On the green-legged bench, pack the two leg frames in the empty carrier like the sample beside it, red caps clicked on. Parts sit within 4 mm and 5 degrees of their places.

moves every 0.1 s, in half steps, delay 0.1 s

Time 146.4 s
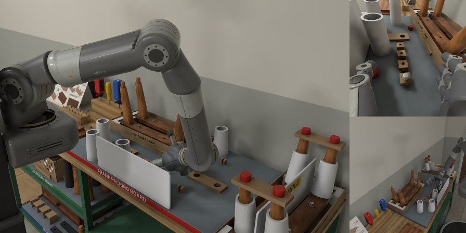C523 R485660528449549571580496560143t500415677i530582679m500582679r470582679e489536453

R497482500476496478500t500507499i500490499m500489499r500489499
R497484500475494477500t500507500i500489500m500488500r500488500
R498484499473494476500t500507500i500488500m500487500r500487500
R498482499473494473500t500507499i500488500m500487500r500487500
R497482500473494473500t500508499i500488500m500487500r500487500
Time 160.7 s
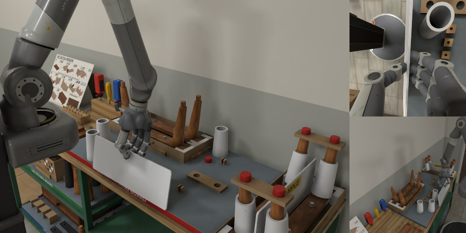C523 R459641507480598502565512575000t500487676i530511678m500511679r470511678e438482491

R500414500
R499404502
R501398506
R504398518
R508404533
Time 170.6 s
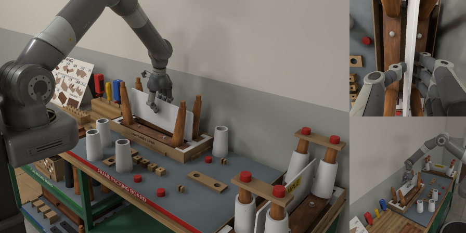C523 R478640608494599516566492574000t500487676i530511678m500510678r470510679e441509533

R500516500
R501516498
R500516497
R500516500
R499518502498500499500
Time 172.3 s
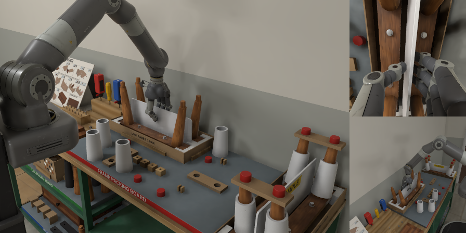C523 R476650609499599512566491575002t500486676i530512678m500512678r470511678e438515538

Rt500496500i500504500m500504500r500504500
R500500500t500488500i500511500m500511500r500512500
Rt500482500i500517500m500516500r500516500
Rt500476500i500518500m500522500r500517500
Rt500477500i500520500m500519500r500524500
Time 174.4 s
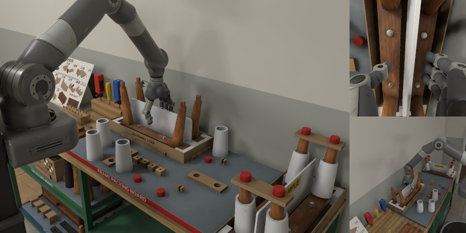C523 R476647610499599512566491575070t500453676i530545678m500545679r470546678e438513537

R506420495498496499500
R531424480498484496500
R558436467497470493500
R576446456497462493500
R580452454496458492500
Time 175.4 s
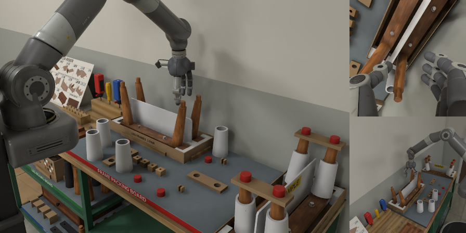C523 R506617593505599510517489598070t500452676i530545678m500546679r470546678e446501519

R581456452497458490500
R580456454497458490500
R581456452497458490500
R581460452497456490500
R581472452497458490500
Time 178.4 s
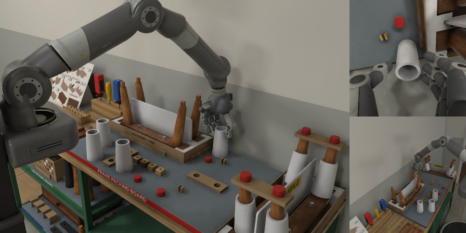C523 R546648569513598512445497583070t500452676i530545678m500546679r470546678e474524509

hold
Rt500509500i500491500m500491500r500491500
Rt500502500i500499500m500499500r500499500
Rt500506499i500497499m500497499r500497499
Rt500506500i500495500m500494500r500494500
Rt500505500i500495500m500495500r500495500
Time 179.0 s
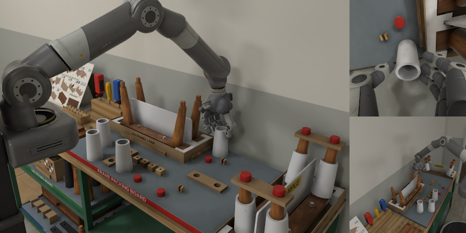C523 R546648569513598512445497583061t500458676i530541678m500541678r470542678e474524509

Rt500505500i500495500m500495500r500495500
Ri500499500m500499500r500499500
Rt500505499i500498500m500497500r500497500
R500490500t500505499
R500472500t500505499i500497500m500495499r500497500
R500448500
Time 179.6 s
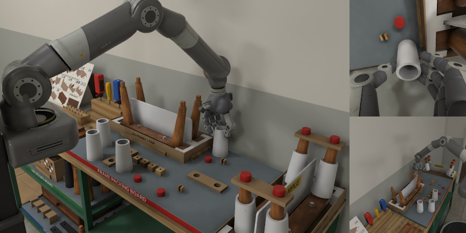C523 R546647569513598512445497583050t500464676i530535678m500537679r470535678e474524509

R500428500
R498416499t500502500m500496500
R498408499t500501500
R500402500i500501500m500497500r500501500
R502402501
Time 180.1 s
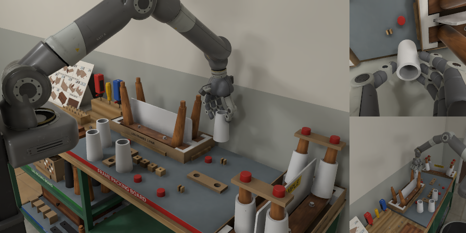C523 R546627569513598512445497583049t500464676i530533678m500536679r470533678e469513506

R500402500t500501500
R499402502m500498499
R491404506500504503500
R479408512503510507500
R463418520506516509500t500501500
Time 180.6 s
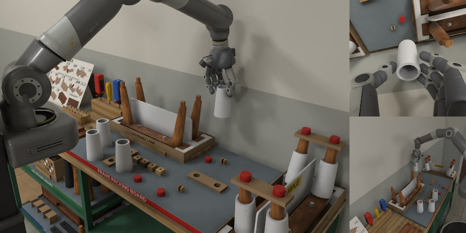C523 R545597570512598512447496585049t500464676i530534678m500536678r470534678e461502502

R446430530508522513500
R437444533510526514500
R440456533508526513500
R449480527506520512500
R468510517504510508500
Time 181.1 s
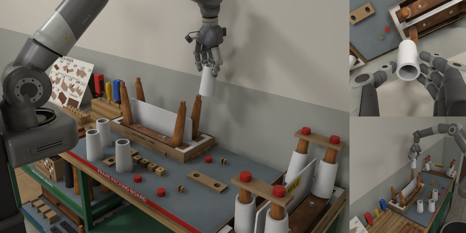C523 R530581578505598518467484593049t500464676i530534678m500536678r470534678e453494502

R486522510502504504500
hold
R499502502
hold
hold
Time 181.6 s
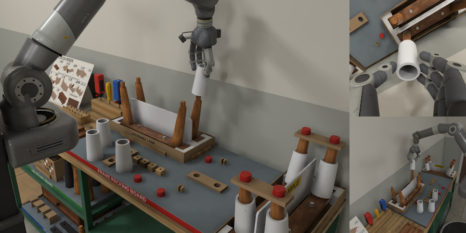C523 R526584580503598519471482594049t500464676i530534678m500536678r470534678e453494502

R500518500
R498536503502500501500
R494556505
R493568507
R490574507
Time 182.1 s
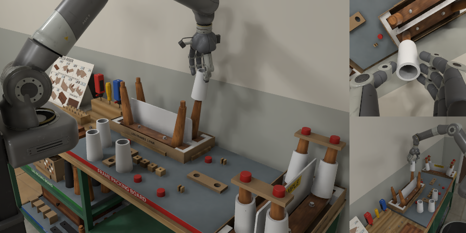C523 R526591580502598520471482594049t500464676i530534678m500536678r470534678e454496503

R489576509e509518521
R489576509
R490576510500500500500
R490576507
R490576507
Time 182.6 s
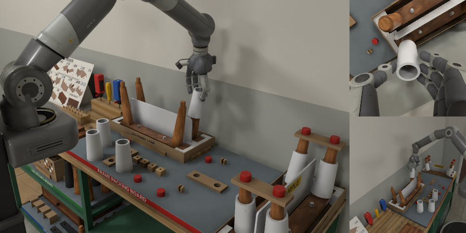C523 R523615583502598519471482594049t500464676i530534678m500536678r470534678e459503509

R489572509
R490566507
R493552507500500497500
R497538505498500496500
R497532505498500496500
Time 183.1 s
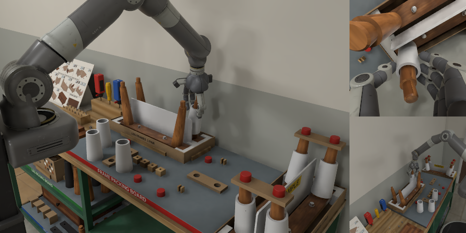C523 R520632585503598519471483594050t500463676i530534678m500537678r470534678e462510513

R495528507
R498516503498500499500
hold
hold
hold
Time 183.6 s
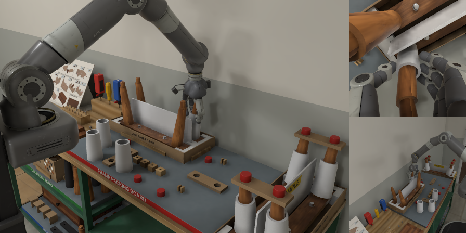C523 R520637586504598517471485594050t500463676i530534678m500537678r470534678e462512515

Rt500501500m500498500
R500500500m500499500
Rt500499500i500501500m500501500r500501500
Rt500498500i500503500m500502500r500503500
Rt500496500i500504500m500503500r500504500
Rt500495500i500505500m500504500r500505500
Rt500490500i500509500m500508500r500509500
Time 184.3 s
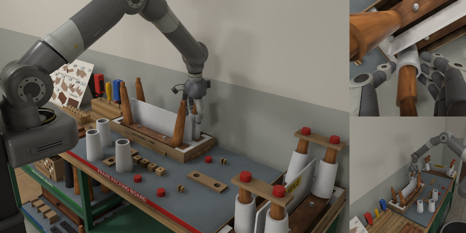C523 R520637586504598517471485594057t500460676i530538678m500540678r470538678e462512515

Rt500492500m500505500
Rm500503500
hold
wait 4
R500498500
R502480497
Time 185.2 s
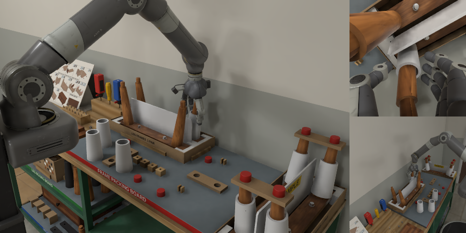C523 R520637586504598517471485594069t500452676i530545678m500545678r470545678e462512515

R506460495
R507440493
R509428491
R510424493
R510424493
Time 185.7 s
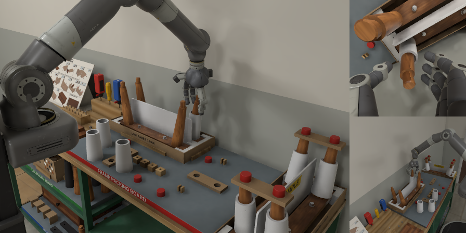C523 R522621584504598518471484594069t500452676i530545678m500545678r470545678e458504511

R507420493
R502414494
R487412493499498502500
R469424492496494502500
R440466487494490505500
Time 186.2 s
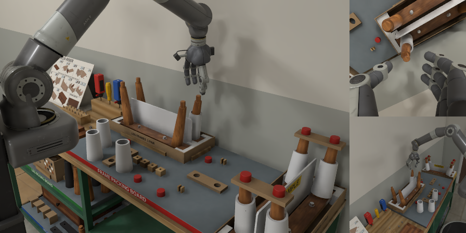C523 R521600582504598517469485594069t500452676i530545678m500545678r470545678e453497506

R414508483491488509500
R404530480489486509500
R404534480490486507500
R404534480491486509500
R405532479490486510500
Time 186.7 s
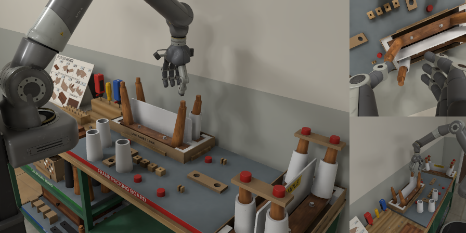C523 R494604577495599509458490590069t500452676i530545678m500545678r470545678e443488503

R406532480490486510500
R405534481490486510500
R404534480491486509500
R404532480490486507500
R404532480490486507500
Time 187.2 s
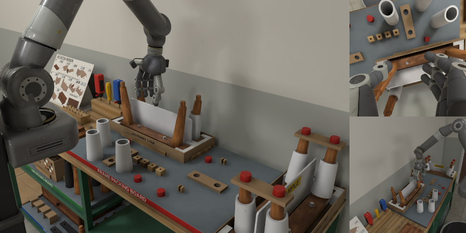C523 R470613571488599500447494585069t500452676i530545678m500545678r470545678e438486503

R404532480490486510500
R406532480490486510500
R406532480491486509500
R405534479491486509500
R404532480491486509500
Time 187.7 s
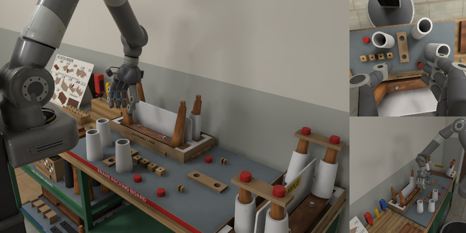C523 R443622565481597489437496577069t500452676i530545678m500545678r470545678e433485506

R405532481491486509500
R406534480491486509500
R414536483491488509500
R429540486493490507500
R457542491497492505500
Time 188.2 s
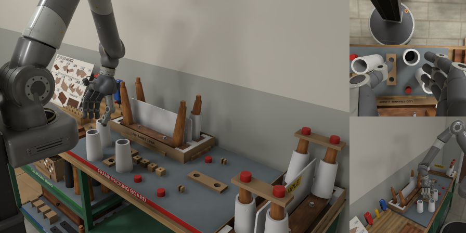C523 R416633559476594477427498568069t500452676i530545678m500545678r470545678e431489515

R483538496
R497522498
hold
hold
hold
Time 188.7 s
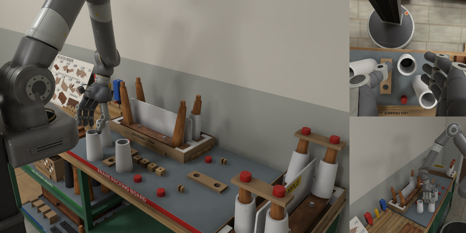C523 R414638559475594476426497567069t500452676i530545678m500545678r470545678e432492519

hold
R501516498
R501530498
R502536501
R502534501e503520524
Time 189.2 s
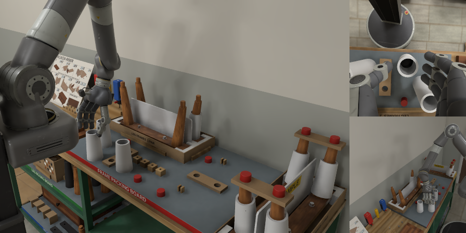C523 R414643559475594476426497567069t500452676i530545678m500545678r470545678e434495522

R501530498
R498522499
R500510500
hold
hold
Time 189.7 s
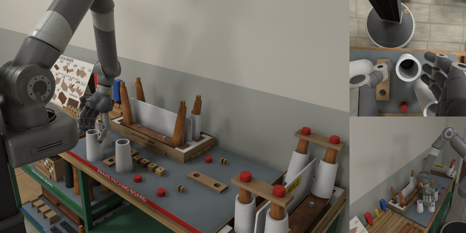C523 R414648559475594476426497567069t500452676i530545678m500545678r470545678e434498525

hold
R500500500t500504500i500496500m500496500r500496500
Rt500507500i500494500m500494500r500494500
Rt500504499i500498500m500498500r500498500
Rt500503500i500497500m500497500r500497500
Rt500505500i500495500m500495500r500495500
Rt500505500
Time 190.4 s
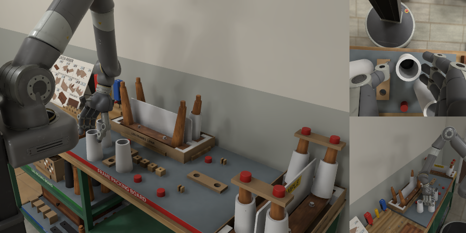C523 R414648559475594477426497567060t500457676i530541678m500541678r470541678e434498525

Rt500505500i500495500m500495500r500495500
Rt500503499i500499499m500498499r500499499
Rt500505499i500499500m500497499r500499500
Rr500499500
R500496500t500505499i500498500m500495499r500498500
R500480500
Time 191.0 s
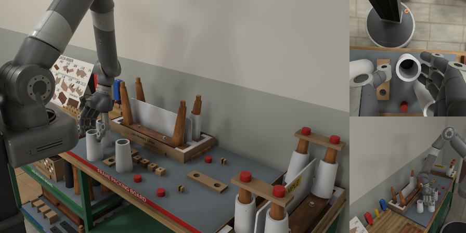C523 R414648559475594476426497567052t500462676i530536678m500538678r470536678e434498525

R500460500m500494499
R500436500r500498500
R500418500498502499500i500499500
R502406501498504499500
R503402510499506502500
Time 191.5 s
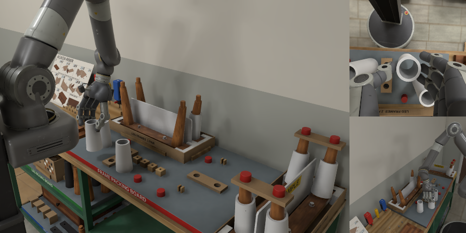C523 R414632559476594477427498568050t500463675i530534678m500537678r470533678e428487513

R509406526500516500500
R516414543500530500500i500499500
R522426562501544498500
R527440576503554500500t500503500
R530448583504558498500m500497500
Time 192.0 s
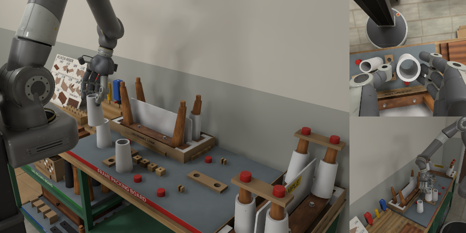C523 R418608570472595486448497585049t500464675i530533678m500536678r470533678e423481504

R530452585504558498500t500502500i500501500r500501500
R529452587504560498500t500501500
R527454586504560498500
R528454584505560496500r500501500
R528452584505560496500i500501500m500498500
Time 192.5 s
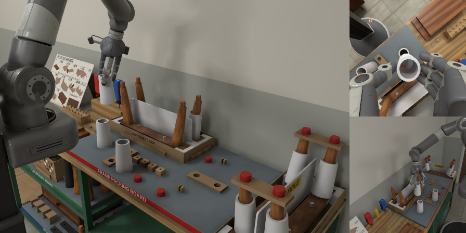C523 R425596592471596503497495600049t500464676i530534678m500536678r470534678e423482507

R525454582503556495500t500501500
R523458578503552495500t500501500
R523460575503552495500t500500499
R524458573501552496500t500500499
R525456579501556496500
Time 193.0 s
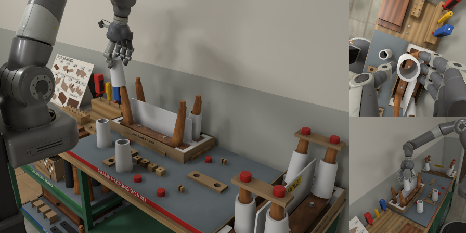C523 R432584615481596519548492587050t500463676i530534678m500536679r470534678e420484512

R526456585502558494500t500502500i500499500m500496499r500499500
R526454587500558493500t500505500i500498500
R526452587500558493500m500496499r500498500
R522458582502556494500
R521466574501550496500t500502500r500499500
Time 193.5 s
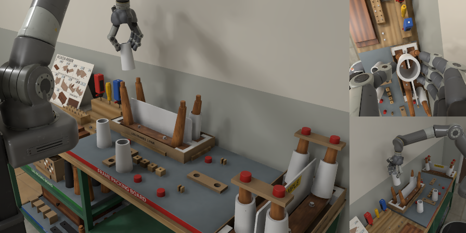C523 R440570640500597524589489544048t500464676i530533678m500536678r470533678e414495530

R519492563501542496500t500501500i500501500m500497500r500501500
R517526552501534496500
R511556530501520496500
R505570511501508498500t500501500r500501500
R502564497
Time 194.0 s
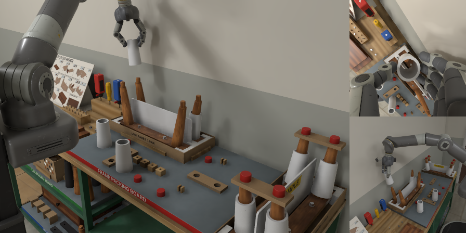C523 R444573654510597522598486515049t500464676i530534678m500536679r470533678e412507542

R505550493t500500499i500501500
R503528495m500498499
hold
Rt500501500m500498499
Rt500503500i500499500m500497500r500499500
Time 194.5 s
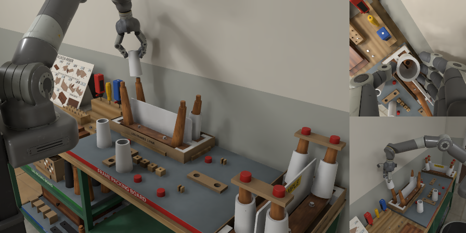C523 R445584653510597523598486514049t500463675i530534678m500535678r470534678e413507542

R500502500t500505500i500498500m500496500r500498500
R502514497498500499500
R507532493498500496500t500503500r500499500
R509552491t500502500m500496499
R509566491t500501500i500501500r500501500
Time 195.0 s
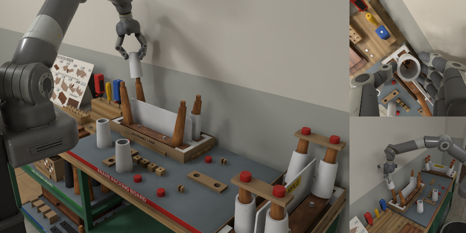C523 R446589652512597522598485515048t500464676i530533678m500536679r470532678e412508543

R511572491m500497499
R511576491
R510578490t500501499r500501500
R510578490
R511576491t500501500
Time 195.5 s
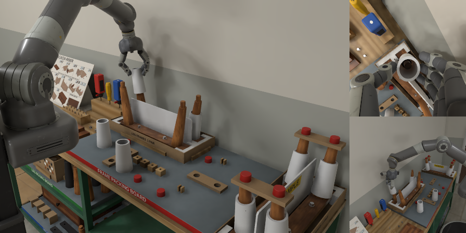C523 R449608650512597522598485515048t500464676i530533678m500535678r470533678e414511545

R511576488t500501500m500498500
R510572490
R509566491
R507554493502500501500
R506540495503500502500t500501500
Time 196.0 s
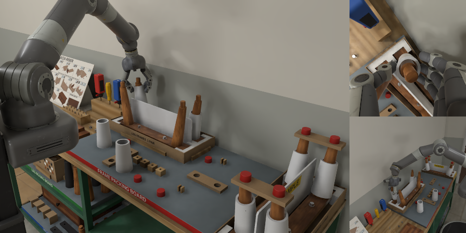C523 R451630647512597522598485515050t500463676i530533678m500536679r470533678e417518549

R506532495503500502500i500501500
R505528493503500502500
R502518497
Rt500503499i500499500
Rt500504499m500495499
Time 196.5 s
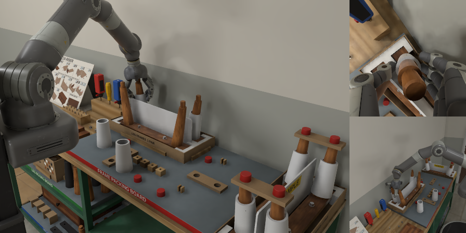C523 R453637646510597524598486514052t500462676i530534678m500537679r470533678e419520549

hold
Rm500496499
Rt500501500m500498500
R501500498t500499500i500501500m500501500
Rt500497500i500503500m500502500r500502500
Rt500496500i500504500m500503500r500504500
Rt500495500i500505500m500504500r500505500
Rt500492500i500510500m500507499r500510500
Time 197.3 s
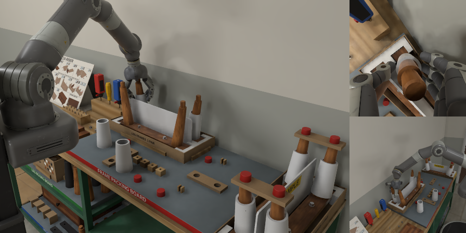C523 R453637646510597524598486514058t500459676i530536678m500540679r470536678e419520549

Rm500505499
Rr500506500
hold
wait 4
R500498500
R496482502
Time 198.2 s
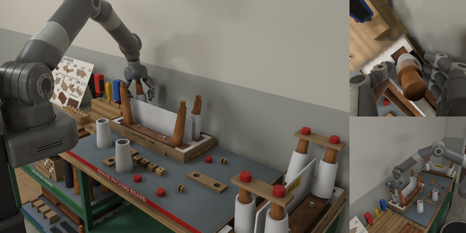C523 R453637646510597524598486514070t500452676i530545678m500546678r470545678e419520549

R494458505
R493436507
R491424509
R491420509
R490418507
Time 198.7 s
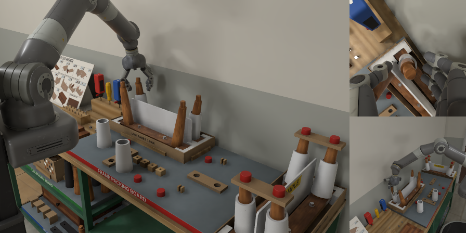C523 R451620648510596524598486514070t500452676i530545678m500546678r470545678e417513545

R493412507
R493408503
R484424481499508502500
R474450454499518504500
R463492432499528504500
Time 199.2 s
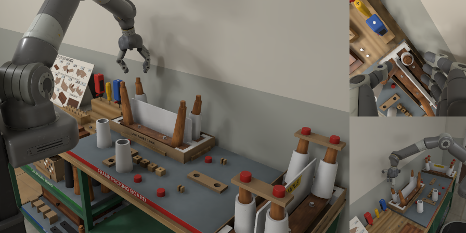C523 R446599644510597524599488508070t500452676i530545678m500546678r470545678e412502538

R458530418499534504500
R456552414497534505500
R454554416497534505500
R454552416498534506500
R456550414499534504500
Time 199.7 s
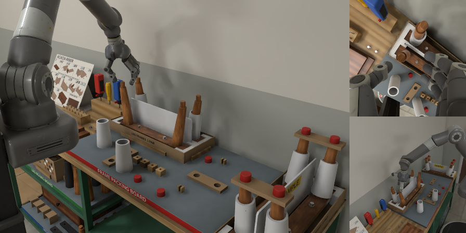C523 R434611621512597519597492475070t500452676i530545678m500546678r470545678e402491528

R454550413498536503500
R454550413497536505500
R456552414497534505500
R457552415499534504500
R458552421499532504500
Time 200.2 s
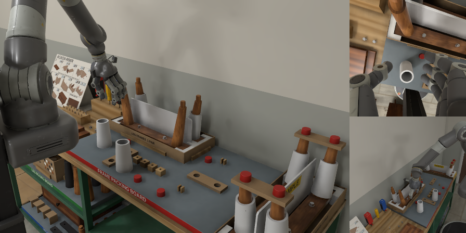C523 R422626597514598514583496444070t500452676i530545678m500546678r470545678e392487522

R463552432498528503500
R479550458498518503500
R491546481
R499528494
R498508499
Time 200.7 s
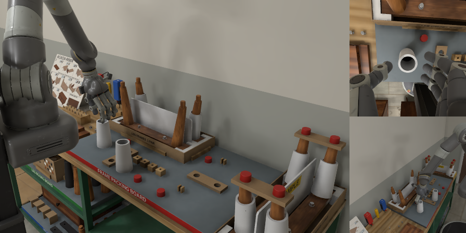C523 R417638587514598511574497433070t500452676i530545678m500546678r470545678e388489525

R498500499500500500500
hold
R502502501
R502512501
R500526500
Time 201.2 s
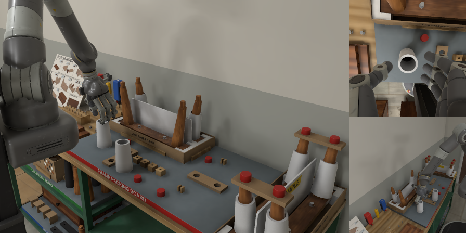C523 R417639586514598511574497433070t500452676i530545678m500546678r470545678e388490526

R502534501
R502536501
R501530498
R500522497
hold
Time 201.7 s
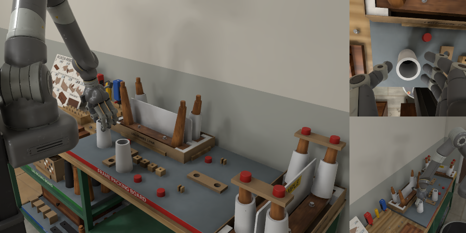C523 R417648587514598511574497433070t500452676i530545678m500546678r470545678e389495531

R500502500
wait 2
Rt500508500i500493500m500493500r500493500
Rt500501500i500499500m500499500r500499500
Rt500505499i500498500m500498500r500498500
Rt500505500i500495500m500495500r500495500
